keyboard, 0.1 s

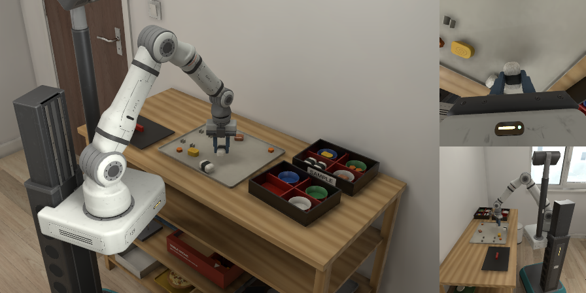R 8 1005 1644, 0 100 0, 100 0 -7, 33. Base. Camera 1073, 0 52 86, 100 0 0

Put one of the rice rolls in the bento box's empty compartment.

> d7 r11 s8 e2 x1
